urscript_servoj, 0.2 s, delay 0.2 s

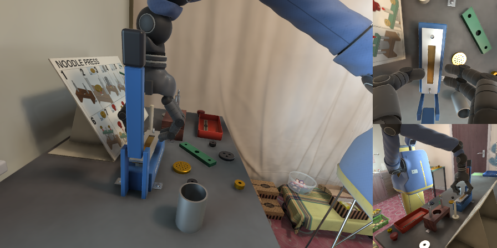R joints 122 13 -118 104 -63 27 -14, 710 45 98, -3 0 -100, -97 -23 3, 39, tips 0 -32 159, 15 29 160, -15 30 160. Torso joints 463. Base. Camera 525 463 316, 21 -91 -36, -96 -27 12
servoj([2.1290, 0.2293, -2.0616, 1.8119, -1.1043, 0.4712, -0.2486])
rq_move(189)
set_thumb([0.000, -0.032, 0.159])
set_index([0.015, 0.029, 0.160])
set_middle([-0.015, 0.030, 0.160])
set_torso([0.463])
set_base([0.000, 0.000, 0.0000])

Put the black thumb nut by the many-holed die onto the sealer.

servoj([2.0914, 0.3201, -1.9731, 1.9927, -1.0205, 0.4076, -0.1041])
rq_move(198)
set_thumb([0.000, -0.029, 0.157])
set_index([0.015, 0.027, 0.159])
set_middle([-0.015, 0.027, 0.159])
set_base([0.000, 0.000, 0.0004])
